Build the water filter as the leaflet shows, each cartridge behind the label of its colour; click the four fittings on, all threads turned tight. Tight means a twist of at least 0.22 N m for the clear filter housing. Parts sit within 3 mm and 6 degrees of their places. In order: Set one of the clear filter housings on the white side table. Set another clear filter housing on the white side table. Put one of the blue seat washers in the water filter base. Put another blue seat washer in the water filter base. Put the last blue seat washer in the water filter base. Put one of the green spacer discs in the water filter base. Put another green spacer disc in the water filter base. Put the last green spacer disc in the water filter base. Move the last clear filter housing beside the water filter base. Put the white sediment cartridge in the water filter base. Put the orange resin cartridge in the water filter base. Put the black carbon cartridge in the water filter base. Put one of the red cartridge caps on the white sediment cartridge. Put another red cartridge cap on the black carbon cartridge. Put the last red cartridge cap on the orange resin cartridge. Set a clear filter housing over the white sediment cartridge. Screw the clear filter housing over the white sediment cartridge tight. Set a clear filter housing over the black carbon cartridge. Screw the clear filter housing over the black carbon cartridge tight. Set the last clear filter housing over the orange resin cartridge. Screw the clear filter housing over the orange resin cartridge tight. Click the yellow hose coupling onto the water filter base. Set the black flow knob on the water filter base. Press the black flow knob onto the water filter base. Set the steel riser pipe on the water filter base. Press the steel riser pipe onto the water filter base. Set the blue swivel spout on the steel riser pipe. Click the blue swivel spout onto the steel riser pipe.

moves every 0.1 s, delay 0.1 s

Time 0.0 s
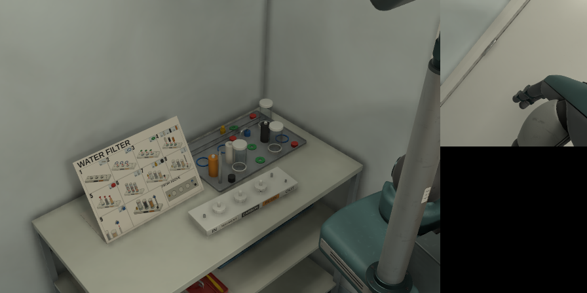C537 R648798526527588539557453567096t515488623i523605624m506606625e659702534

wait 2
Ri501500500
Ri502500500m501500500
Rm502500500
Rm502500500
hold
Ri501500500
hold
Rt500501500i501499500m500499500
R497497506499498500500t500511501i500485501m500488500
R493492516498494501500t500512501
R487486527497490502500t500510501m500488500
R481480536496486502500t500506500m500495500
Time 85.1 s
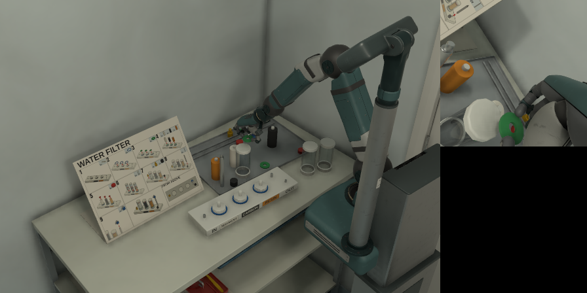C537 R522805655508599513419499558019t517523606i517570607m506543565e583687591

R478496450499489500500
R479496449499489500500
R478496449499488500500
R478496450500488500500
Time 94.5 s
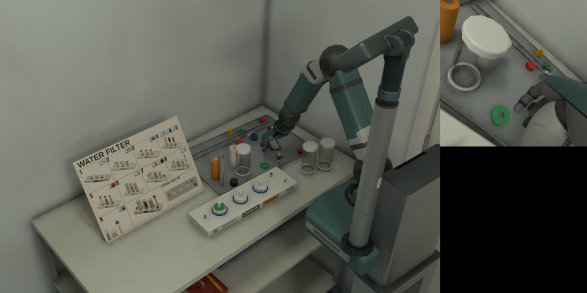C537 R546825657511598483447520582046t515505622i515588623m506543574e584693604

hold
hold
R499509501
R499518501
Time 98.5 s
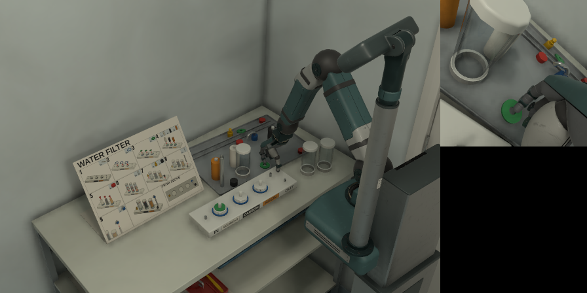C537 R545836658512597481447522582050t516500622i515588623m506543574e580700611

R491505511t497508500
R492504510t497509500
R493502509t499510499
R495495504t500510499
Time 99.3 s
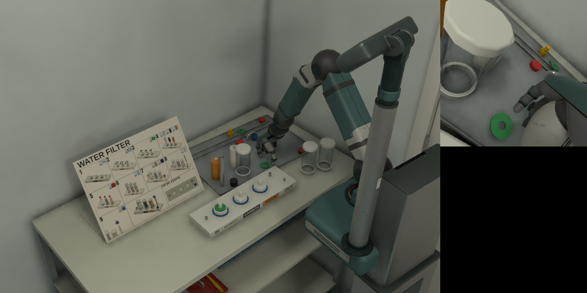C537 R542832663511598482447521582041t513509622i515588623m506543574e580701611

Rt501497500
R500499499t502499500
R500491499
R502483498
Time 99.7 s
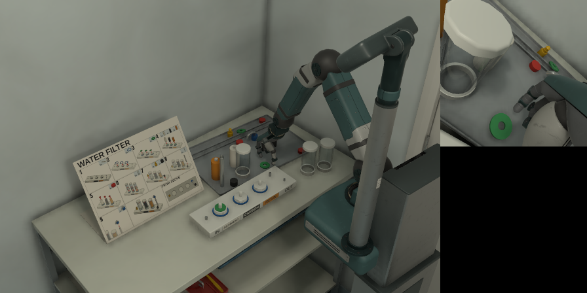C537 R542832663511598482447521582045t514505622i515588623m506543574e580700611

R507478491
R511479485
R510492486
R506506491500500500500
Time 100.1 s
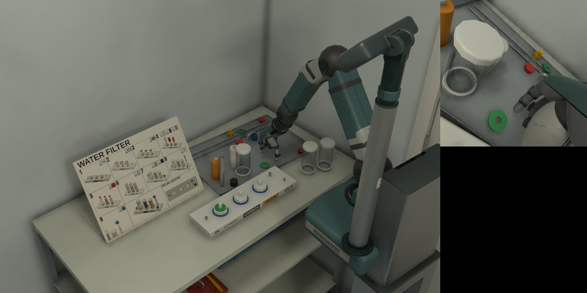C537 R545823658511598483447520582045t515505622i515588623m506543574e584694605

R502509497
R501504499
hold
hold
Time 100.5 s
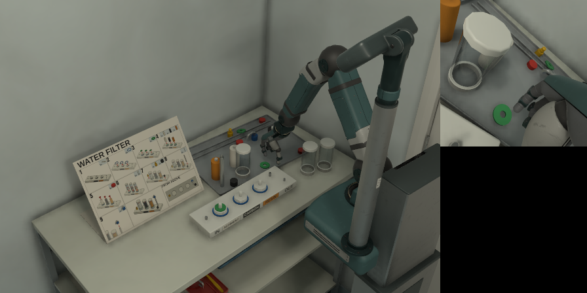C537 R546826657511598483447521582045t515505622i515588623m506543574e584694605

R499509501
R499517501
R500519500
R500517500
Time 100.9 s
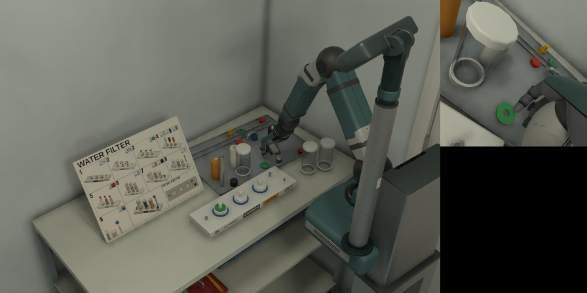C537 R546830657511598483447521582045t515505622i515588623m506543574e583696607

R501516500
R500515500
R497509504
R494508507t498501500
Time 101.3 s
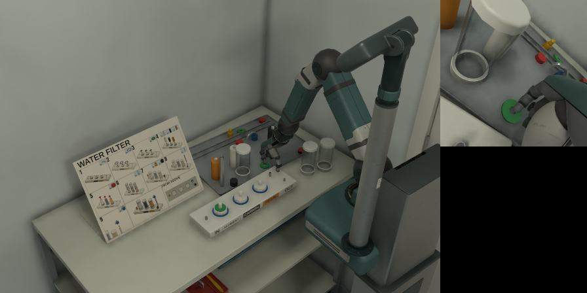C537 R546835657511598482447521582047t515504622i515588623m506543574e580700610

R492507510
R491506511t498506500
R492504510t499508500
R493501508t499510500
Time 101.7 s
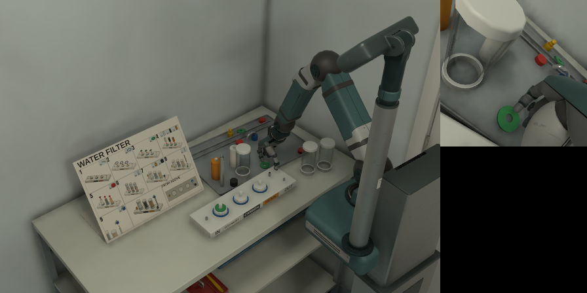C537 R543836661512597481448523582051t514499622i515588623m506543574e579702612

R495495504t500510499
R497489501t501508499
R500489499t500501500
Rt500497500
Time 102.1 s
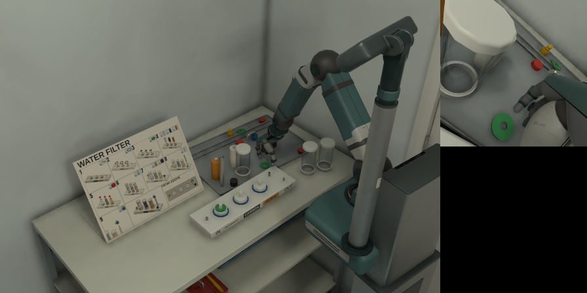C537 R542833663511598482447521582041t514509622i515588623m506543574e579701611

Rt500496500
hold
R500499499t501498500
R500491499t501499500
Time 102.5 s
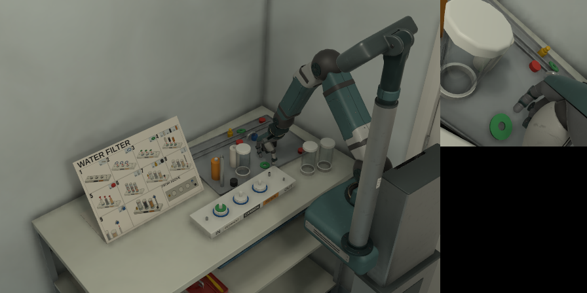C537 R542832663511598483447521582045t514506622i515588623m506543574e580700611

R501483498
R506478492
R511478486
R511492486
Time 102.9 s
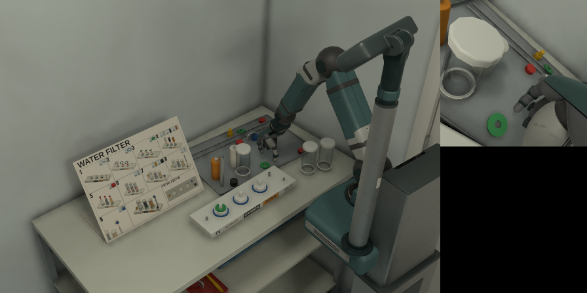C537 R543825660511598483447520582046t515505622i515588623m506543574e582696607

R507506491
R503509496
R501504499
R500500500
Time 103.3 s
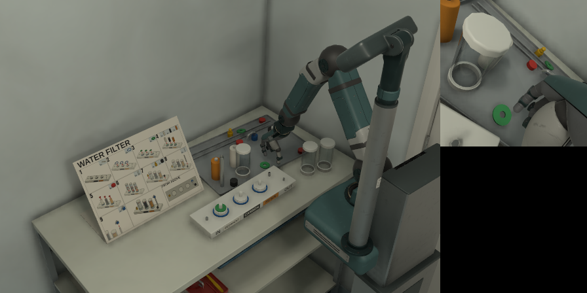C537 R546826657511598483447521582046t515505622i515588623m506543574e584694604

hold
hold
hold
R500509500
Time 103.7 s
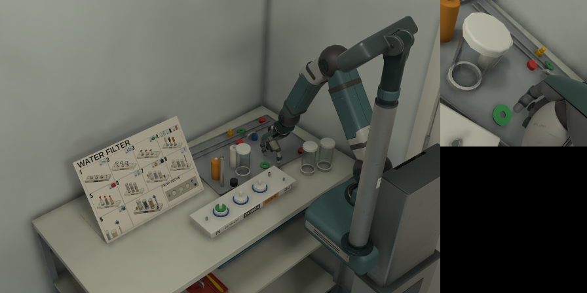C537 R546826657511598483447521582046t515505622i515588623m506543574e584694605

R500517500
R500520500
R500518500
R501516499
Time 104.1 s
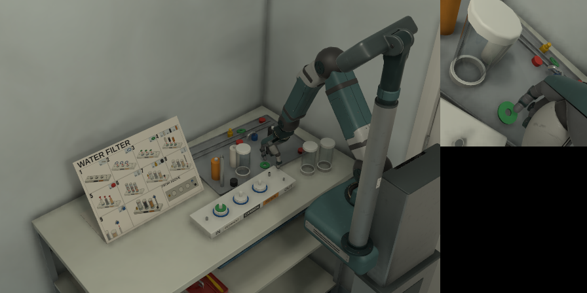C537 R546832657511598483447521582046t515505622i515588623m506543574e582697608

R500515500
R497509504
R495508507t499502500
R492507510
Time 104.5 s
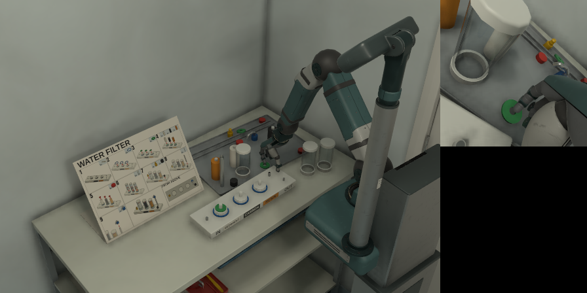C537 R545836658512598482447522582050t515501622i515588623m506543574e580700611

R491506511t498507500
R491504510t498509500
R492502508t499511500
R495495504t500510499
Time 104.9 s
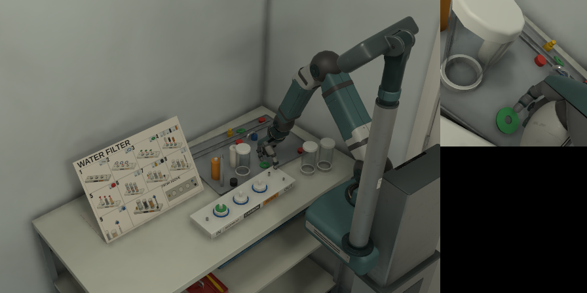C537 R543836662512597481448523582050t513501622i515588623m506543574e579702612

R498489501t502509499
R500490499t500502499
Rt500497500
R500499500t500495500
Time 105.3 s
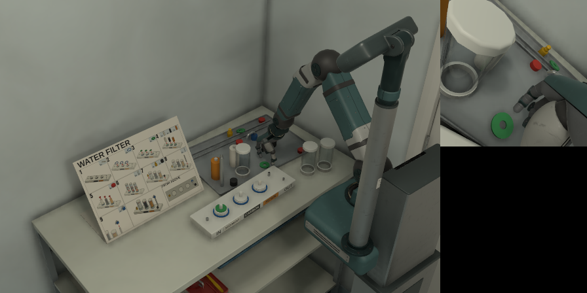C537 R542832662511598482447521582041t514510621i515588623m506543574e580701611

Rt501496501
R500498500
R500491499t501499500
R502484498
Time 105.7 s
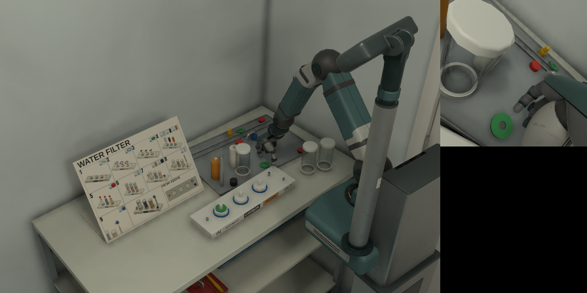C537 R542832663511598483447521582046t514505622i515588623m506543574e580700610

R506478492
R510478487
R510491488
R507505492
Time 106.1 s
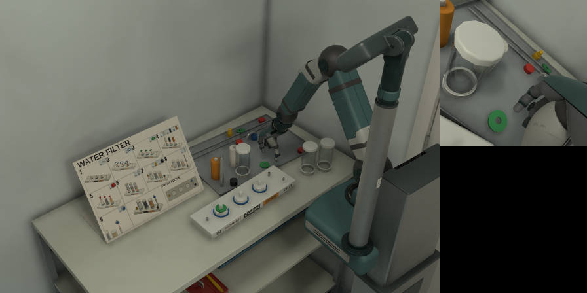C537 R545823659511598483447520582046t515505622i515588623m506543574e584694605

R503509497
hold
hold
hold
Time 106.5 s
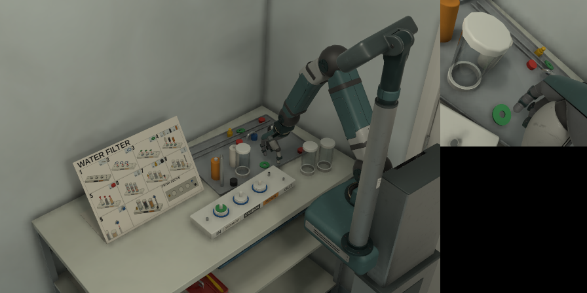C537 R546826657511598483447521582046t515505622i515588623m506543574e584694605

R500509500
R500517499
R500520500
R500518500
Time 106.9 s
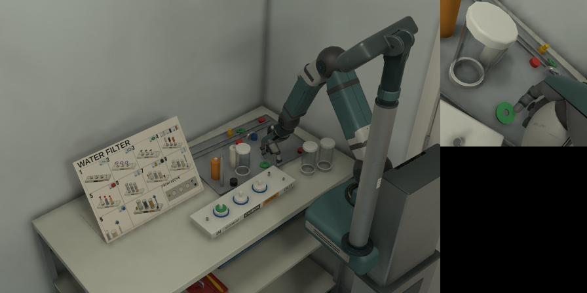C537 R546830657511598483447521582046t515505622i515588623m506543574e583696607

R500516500
R499515500
R498509505500500500500
R497507508t499502500
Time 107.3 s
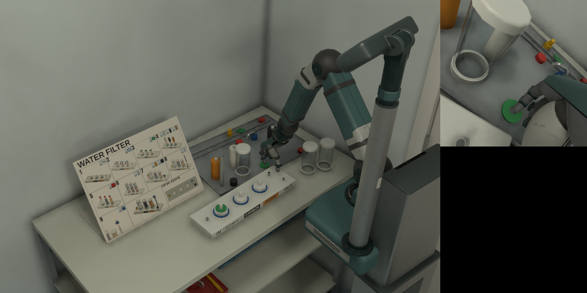C537 R546835658511598482447521582048t515503622i515588623m506543574e580700611

R495507511t498504500
R494506513501501501500t497507500
R494504512t497509500
R495501510t498510500
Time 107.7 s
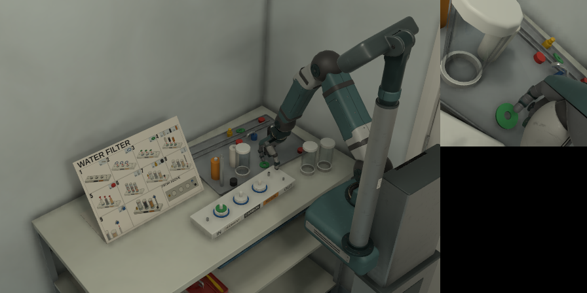C537 R544836662512597480448523582051t515500622i515588623m506543574e580702612

R497494505t500510499
R499489501
R500490499t500501499
R500495499t500497500
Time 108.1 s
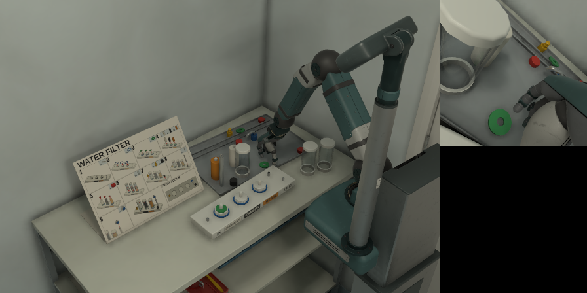C537 R543833664512598481448522583041t514510622i515588623m506543574e580701612

Rt500496501
Rt501497500
R500498500t500498500
R500491499t500499500
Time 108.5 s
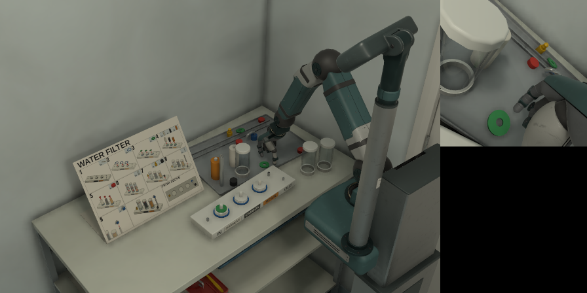C537 R543832664511598482448521583045t514506622i515588623m506543574e581700611

R501483497t501499500
R504477491
R507478484500499500500t501500500
R506492485
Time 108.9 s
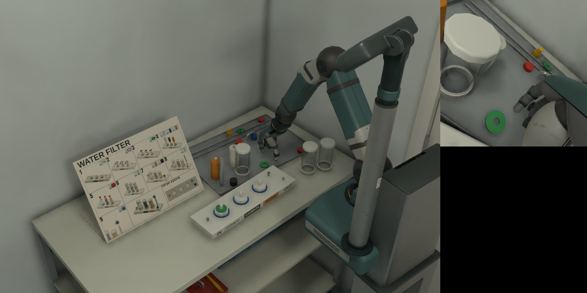C537 R544825661511598482448521583046t515505622i515588623m506543574e583696607

R504506490
R502509496
hold
hold
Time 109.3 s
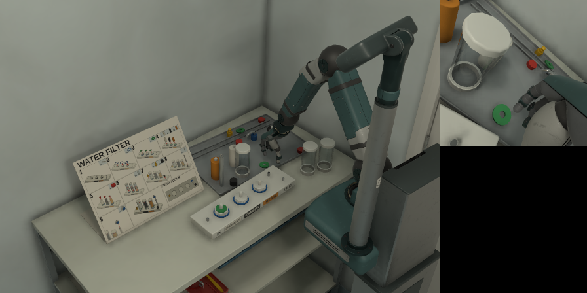C537 R546826658511598482447521582046t515505622i515588623m506543574e584694605

hold
R499509501
R499518500
R500521500
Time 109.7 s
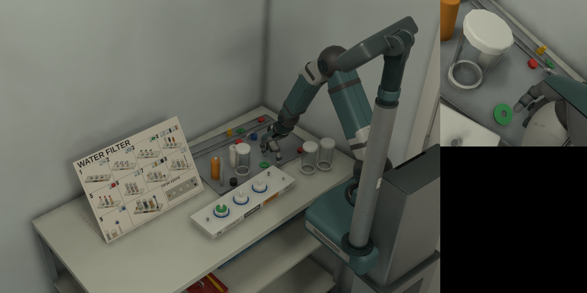C537 R546828658511598482447521582046t515505622i515588623m506543574e583695606

R500518500
R500516500
R499515501
R497509504
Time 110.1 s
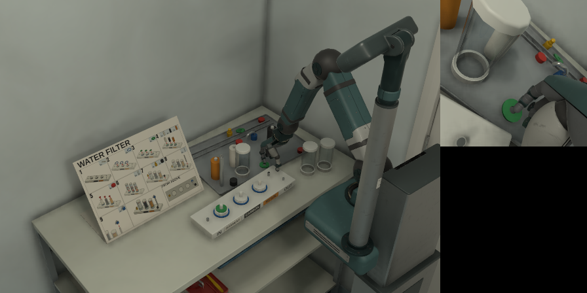C537 R545835658511598482447521582047t515504622i515588623m506543574e580700610

R496508506t498502500
R494507508t498504500
R493505509t497507500
R493503507t498509499
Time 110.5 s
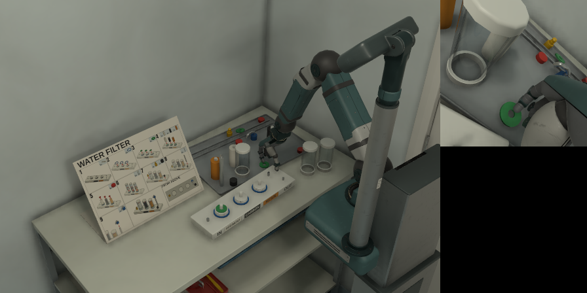C537 R544836660512597480448523582052t514499622i515588623m506543574e579702612

R495499505t499510499
R497494502t500509499
R499489500502499501500t500506499
R500490499t500499500
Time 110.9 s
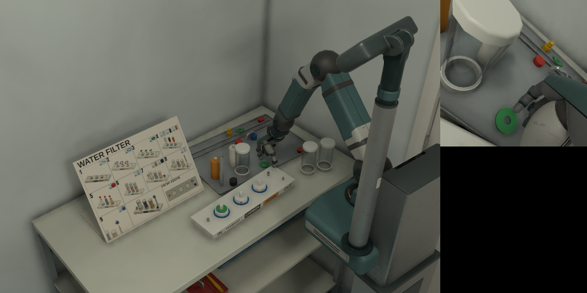C537 R542834662512598481447522582042t513509622i515588623m506543574e579702612

Rt500496501
Rt501496501
Rt502497500
R500498500t501499500
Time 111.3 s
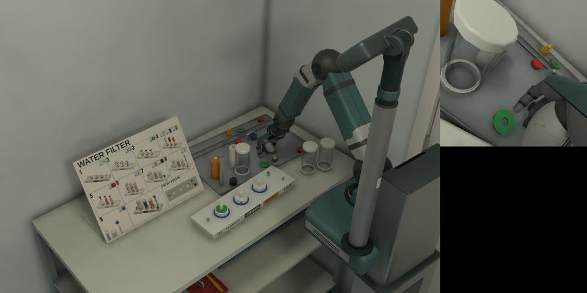C537 R542832662512598482447521582045t513506622i515588623m506543574e580700610

R500491500t501499500
R501484499t501500500
R505478494
R508477489500501500500
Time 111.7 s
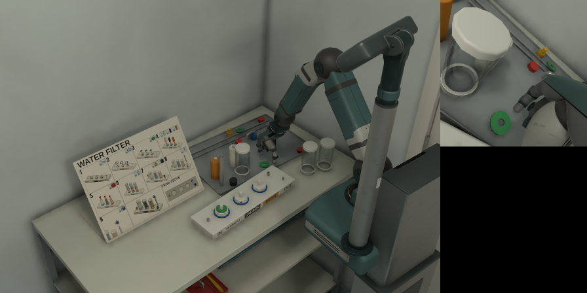C537 R543828661512598483447521582046t515505622i515588623m506543574e581698608

R508491490
R505506494500500500500
R502509498
hold
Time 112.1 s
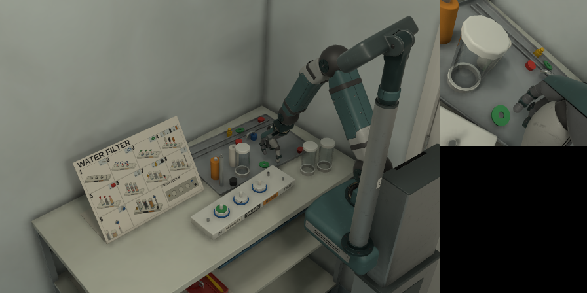C537 R545825658511598483447521582045t515505622i515588623m506543574e584694605

hold
hold
R500510500
R500518499
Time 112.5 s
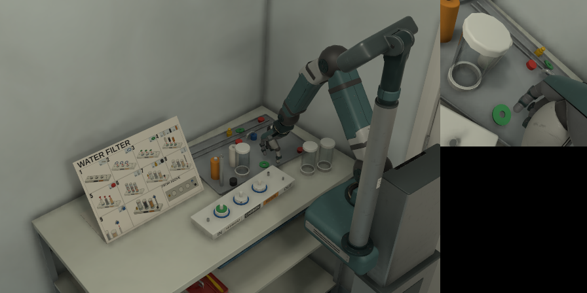C537 R545826658511598483447520582045t515505622i515588623m506543574e584694605

R500520500
R500518500
R500516500
R499515501
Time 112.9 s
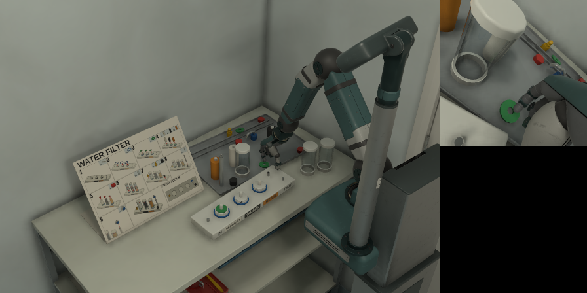C537 R546834658511598483447521582045t515505622i515588623m506543574e581699609

R497509505
R497508508t497503500
R495507512501501501500
R494506513t495507500
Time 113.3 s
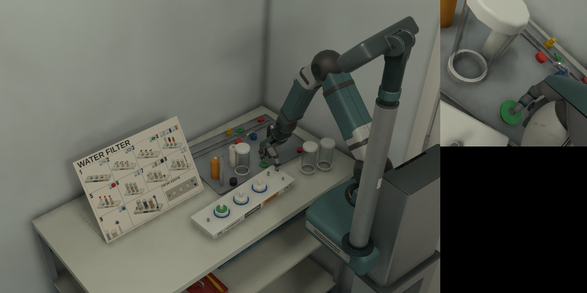C537 R545836660512597481448523582051t516499622i515588623m506543574e580701612

R494505511t496509499
R495502509t497510499
R497495505t499511499
R499489501
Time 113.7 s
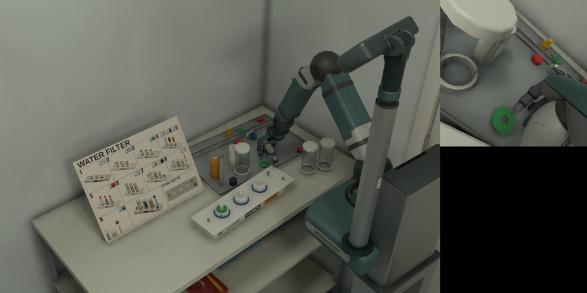C537 R543835664512597481448522583046t512504622i515588623m506543574e579703613

R500490499t500502500
R500495499t500497500
Rt500495500
Rt501496500
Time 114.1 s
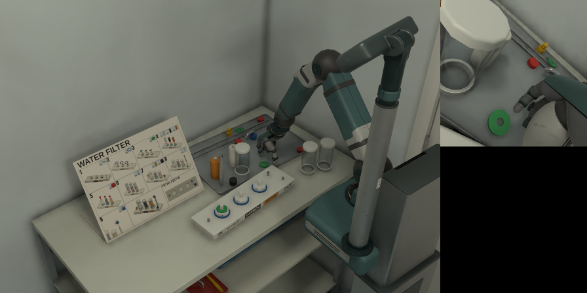C537 R543832664511598483448521583042t512508622i515588623m506543574e580701611

R500498500t502498500
R501491499t503499500
R501483498
R504477491
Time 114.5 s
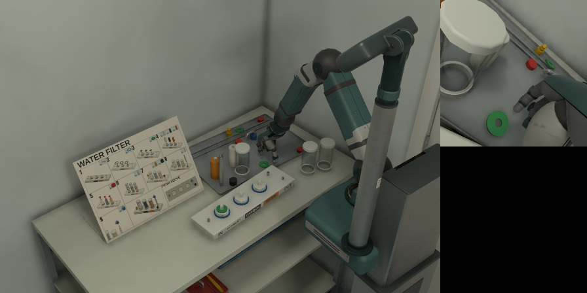C537 R543830664511598483448520583046t514505622i515588623m506543574e581700611

R507478484
R507491485
R504506490
R501509496
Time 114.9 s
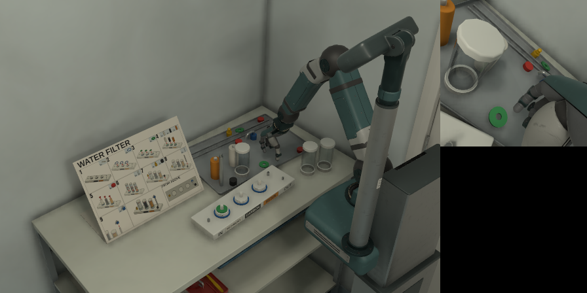C537 R545824659511598483448520583046t515505622i515588623m506543574e584693604

hold
hold
hold
R500510500
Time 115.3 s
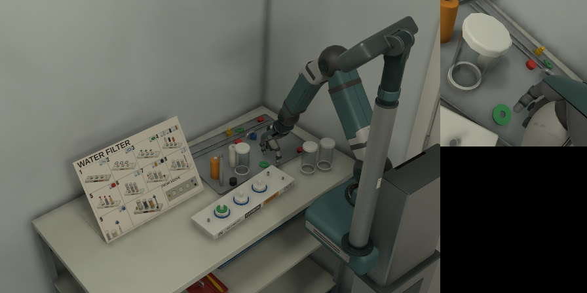C537 R545826658511598483448520583046t515505622i515588623m506543574e584694605

R500518500500499500500
R500520500
R500517500
R500516500500500500500
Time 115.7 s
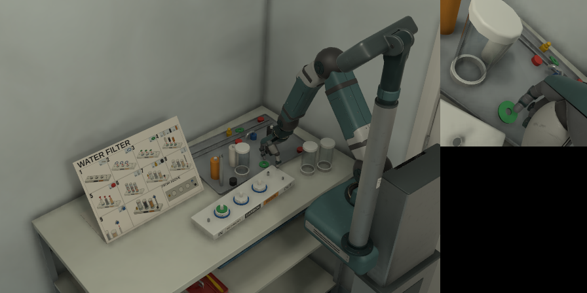C537 R545832658511598483447521582046t515505622i515588623m506543574e582698608

R500515501
R498510506
R497508508t498502500
R495507511t497505500
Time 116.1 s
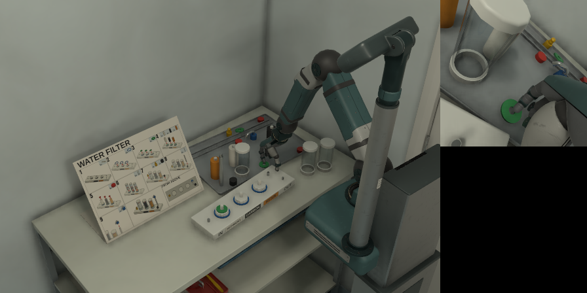C537 R545836659512598481448522582050t517500622i515588623m506543574e580701611

R494506512502501501500t496508500
R494504512t497509500
R495502510t499511499
R497495505t500510499
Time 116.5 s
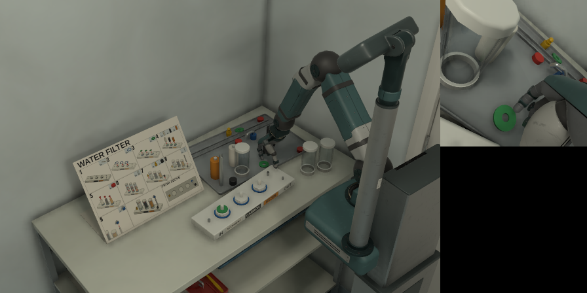C537 R543836664512597481448523583049t514501623i515588623m506543574e579703613

R498489501t501509499
R499490499t499501500
Rt499497500
R500499500t500495500
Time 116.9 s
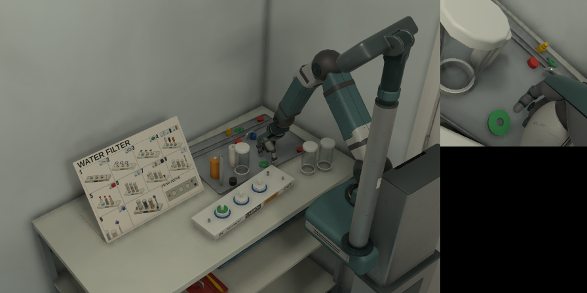C537 R543833665511598482448521583041t514509622i515588623m506543574e580701612

R500500501500500500500
R500499500t501498500
R500498500t501499500
R500491499
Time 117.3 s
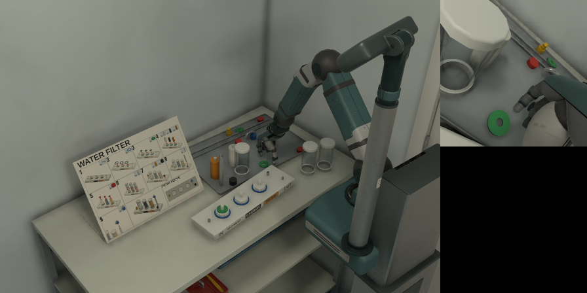C537 R543832665511598483448521583045t514505622i515588623m506543574e580701612

R501483497
R504477490
R507478484
R506492486
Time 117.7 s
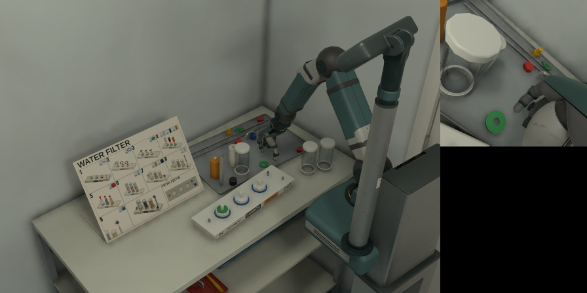C537 R544825662511598483448520583046t515505622i515588623m506543574e583696607

R504506491
R502509496
R500504499500499500500
R500500499
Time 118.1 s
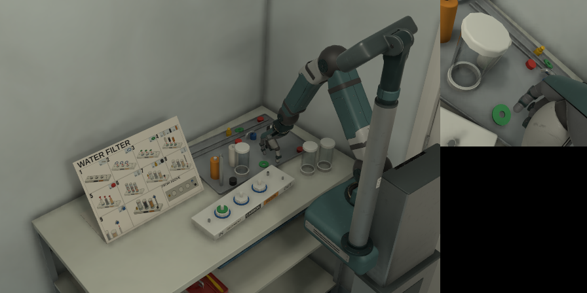C537 R545826659511598482448521583046t515505622i515588623m506543574e584694605

hold
R500502500
R500509500
R500517500
